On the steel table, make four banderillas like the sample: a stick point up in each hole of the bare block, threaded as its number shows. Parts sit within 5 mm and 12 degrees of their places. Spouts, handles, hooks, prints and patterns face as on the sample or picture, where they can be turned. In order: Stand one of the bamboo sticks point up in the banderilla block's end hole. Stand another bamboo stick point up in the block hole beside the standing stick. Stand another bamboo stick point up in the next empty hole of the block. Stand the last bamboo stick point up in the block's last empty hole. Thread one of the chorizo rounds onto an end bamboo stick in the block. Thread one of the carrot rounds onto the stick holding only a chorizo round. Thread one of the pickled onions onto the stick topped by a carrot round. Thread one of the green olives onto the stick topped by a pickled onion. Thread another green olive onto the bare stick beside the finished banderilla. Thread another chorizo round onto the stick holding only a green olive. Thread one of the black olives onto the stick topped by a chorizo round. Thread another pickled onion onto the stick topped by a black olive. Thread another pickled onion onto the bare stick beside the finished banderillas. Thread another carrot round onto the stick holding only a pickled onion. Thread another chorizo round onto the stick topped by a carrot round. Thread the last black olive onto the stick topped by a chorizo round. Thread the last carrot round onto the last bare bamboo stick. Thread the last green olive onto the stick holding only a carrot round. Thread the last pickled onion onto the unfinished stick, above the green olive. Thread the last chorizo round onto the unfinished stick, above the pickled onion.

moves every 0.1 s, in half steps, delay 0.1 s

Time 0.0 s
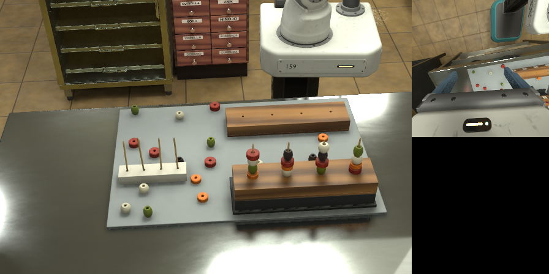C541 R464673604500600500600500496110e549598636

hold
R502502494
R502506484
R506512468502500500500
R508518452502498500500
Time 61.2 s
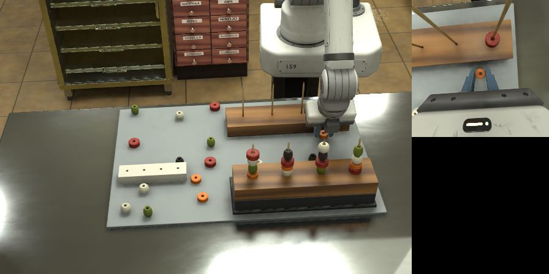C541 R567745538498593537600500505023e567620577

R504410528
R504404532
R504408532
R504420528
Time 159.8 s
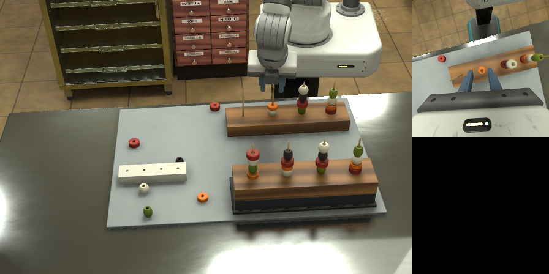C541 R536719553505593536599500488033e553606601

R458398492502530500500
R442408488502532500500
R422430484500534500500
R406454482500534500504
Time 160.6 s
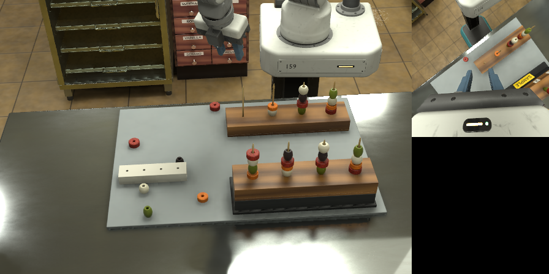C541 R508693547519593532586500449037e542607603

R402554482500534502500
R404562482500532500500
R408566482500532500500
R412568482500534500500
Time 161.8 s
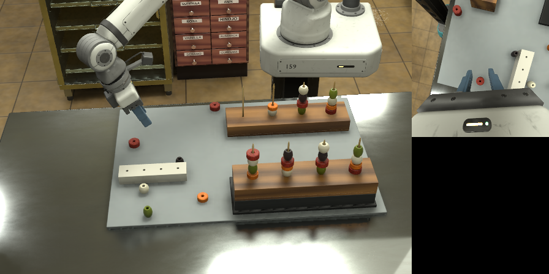C541 R456733537535593513534500406037e500645587

R472540494498514502500
R484530498500510500500
R494514498
R498504498500502500500
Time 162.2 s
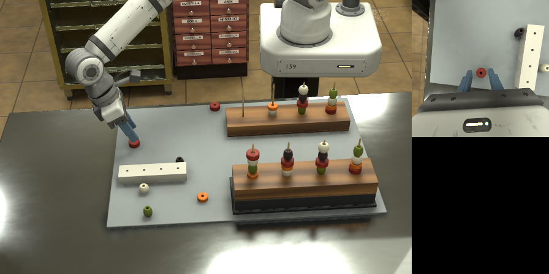C541 R449742536536593509523500403037e495654586

hold
hold
hold
R502506500
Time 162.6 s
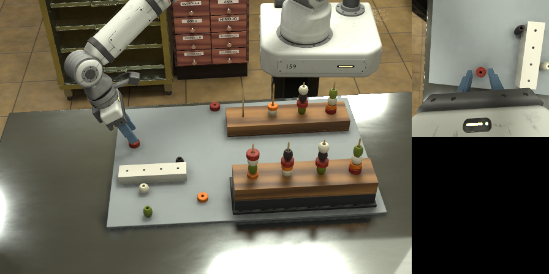C541 R449742536536593508522500403037e495654586

R502512500
R500520500
R500522500
R500522500
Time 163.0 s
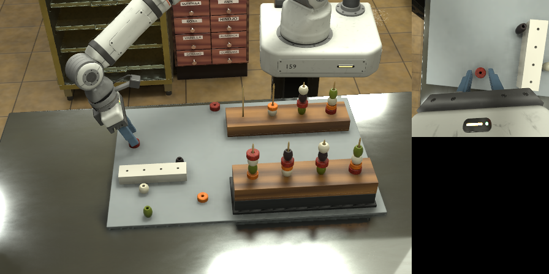C541 R449745535536593508523500403037e494655585

R500518500
R500512500
R500506500
hold
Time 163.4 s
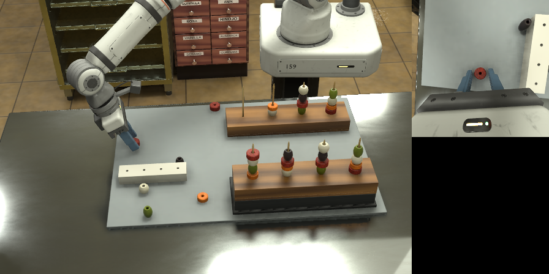C541 R449748535536593508523500403037e494657585

R500500500500502500480
hold
R500500502
hold
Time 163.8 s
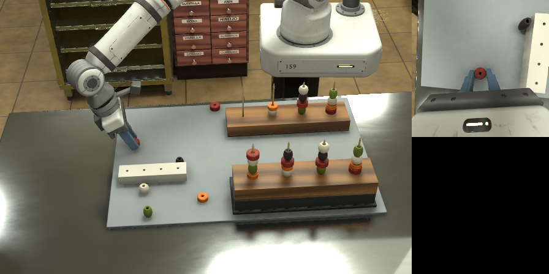C541 R449749535536593508522500402025e494657585

hold
R500500500
R500498500
R502490500
R504478502
R516464504500506500500
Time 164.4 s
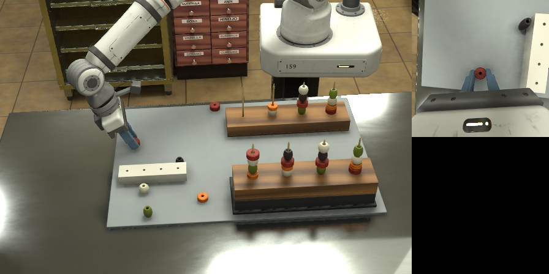C541 R449748535536593508522500402025e494657585

R528456508500516500500
R548452514500526500500
R562450518498534498500
R572448520498538498500
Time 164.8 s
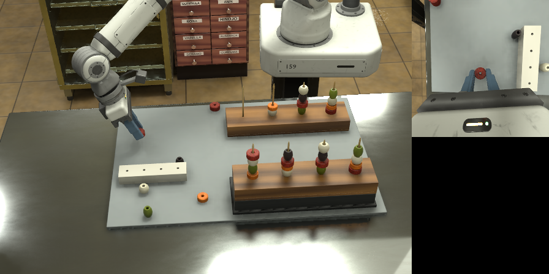C541 R454740537537593504512500401025e498647588

R576450520500538500500
R578454522502538500500
R580456522500540498500
R580458524500540498500
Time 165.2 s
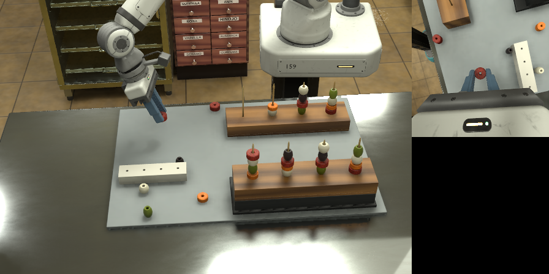C541 R469731541536593494486500401025e509629596

R582460524500540500500
R582462522500538500500
R582462522500538498500
R582464524500538498500
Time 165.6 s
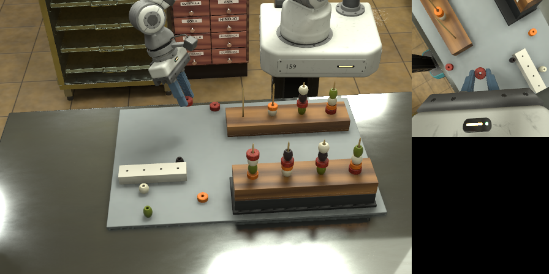C541 R486723546534593484459499409025e522614605

R584466524500540500500
R586468524500540500500
R586470524500540498500
R586472524500538498500
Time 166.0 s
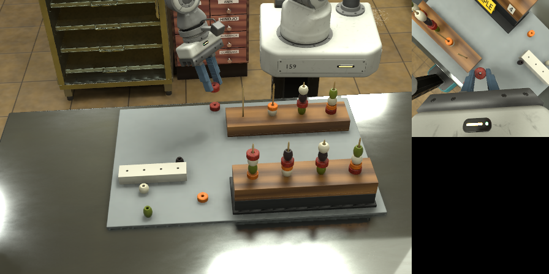C541 R502716550528593475436499423025e538604615

R586474524500538500500
R586478524500538500500
R580486522500536498500
R568494518500530498500
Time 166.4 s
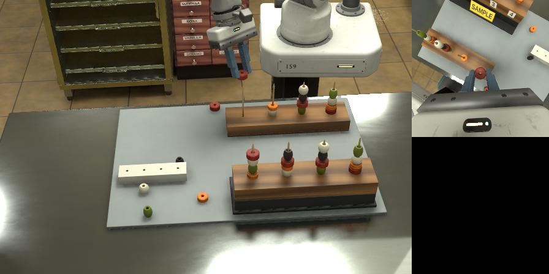C541 R520711555521593469418499443025e554598628

R554504514500524498500
R536510510500518500500
R518514506500512500500
R506510502
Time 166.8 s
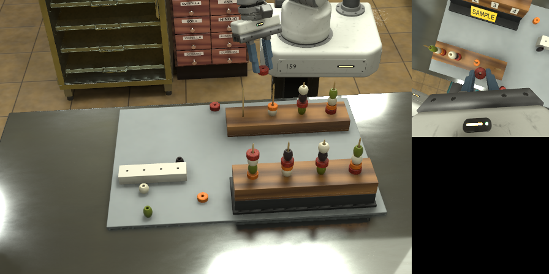C541 R531712558515592465409500459025e562596636

hold
hold
R500500500
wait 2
R506500494
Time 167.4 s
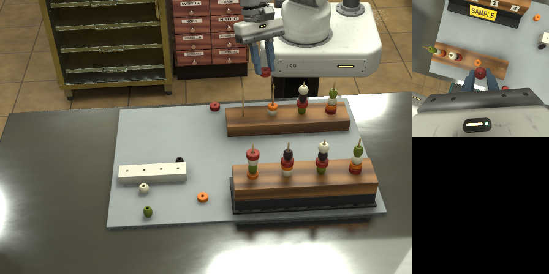C541 R532713559514592465408500461025e562596636

R514502486
R522506478
R526510474
R520510478
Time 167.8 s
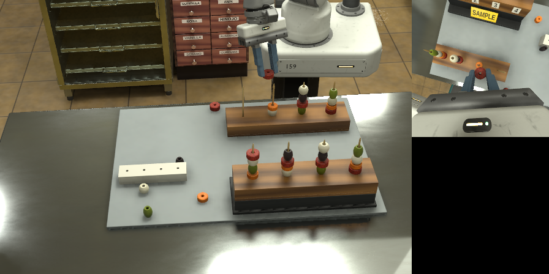C541 R534713556514593465408500461025e561596635

R514510486
R506512494
R502514498
R500516500
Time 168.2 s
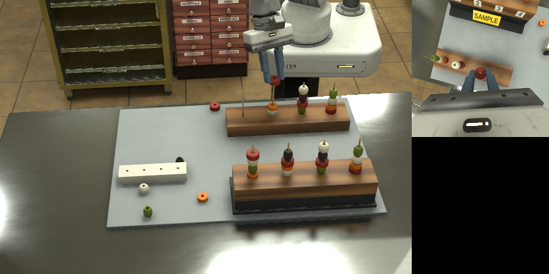C541 R537716553514593465408500461025e560597632

R500518500
R500524502
R500530500
R498538500
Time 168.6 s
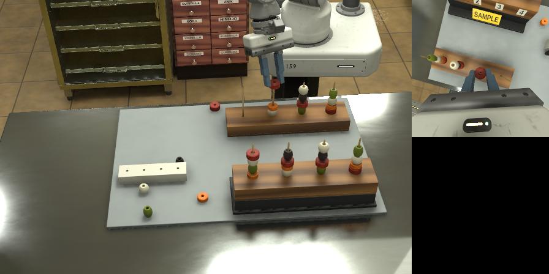C541 R537719553514592464408499461025e559597630

R498546500
R498550500
R498550500
R498544502
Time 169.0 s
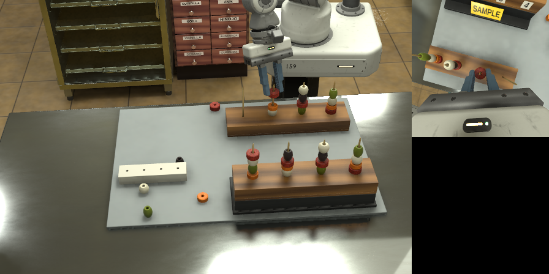C541 R537726553515592464408500461025e555598624

R500538502
R500528500
R500520500
hold
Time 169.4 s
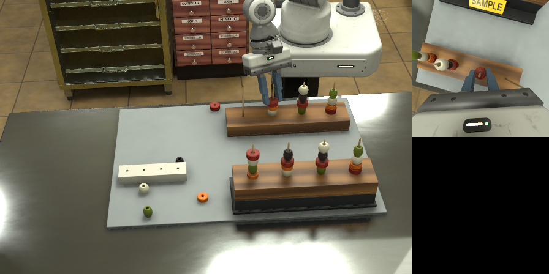C541 R537732553515592464408500461025e552600618

hold
hold
R500506500
R500502500502500500511
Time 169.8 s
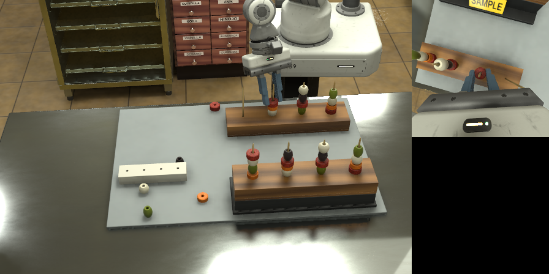C541 R537732553515592464408500461025e552600618

hold
hold
hold
R500496500
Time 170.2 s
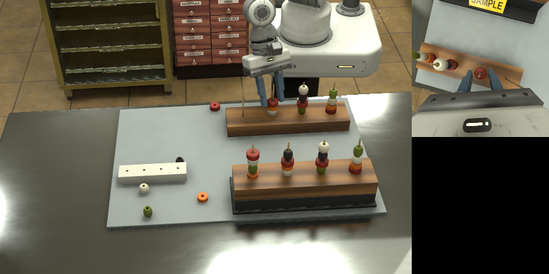C541 R537733553515592465408500461036e552600618

R500488500
R500474500
R498454500
R496436498
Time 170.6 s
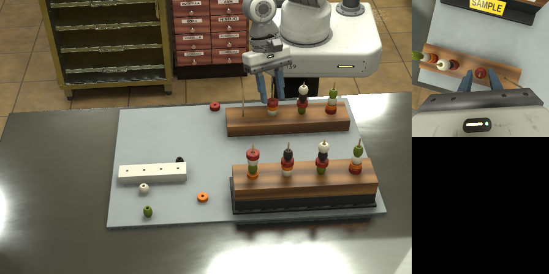C541 R537729553515592465408500461036e553600620

R488414492500504500500
R476402484500506500500
R454406470500510500500
R434426456502512500500
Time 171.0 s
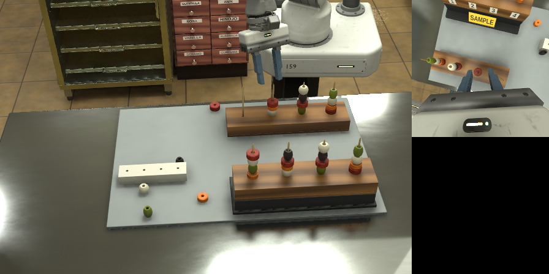C541 R533712551514592464407500464036e559597631

R416462444502514500500
R406494438500514500494
R404524436500514500500
R404542438500514500500
